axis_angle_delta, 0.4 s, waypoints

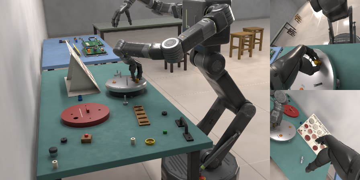R 394 -347 358, 0 0 -100, 94 34 0, 96, tips 15 -12 123, 21 106 124, 4 106 125, -13 107 122, -28 104 102. L 416 -2 91, 0 0 -100, 78 63 0, 21, tips 15 -27 124, 24 -64 126, 6 -64 125, -10 -43 56, -22 -42 51. Base. Camera 840 1576 609, -24 -91 -34, -96 27 -5

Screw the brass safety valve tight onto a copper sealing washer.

right position: 0.0 0.0 0.0; rotation: -0.52 -0.85 0.12 0.1; thumb: 0.0 0.0 0.0; index: 0.0 0.0 0.0; middle: 0.0 0.0 0.0; ring: 0.0 0.0 0.0; little: 0.0 0.0 0.0
left position: -1.8 0.8 -0.1; rotation: 0.01 0.00 1.00 16.1; gripper: 2.5; thumb: 0.0 0.2 0.0; index: -0.1 -0.1 0.0; middle: 0.0 -0.2 0.0; ring: 0.1 0.1 0.1; little: 0.1 0.1 0.1
base: 0.0 0.0 0.0
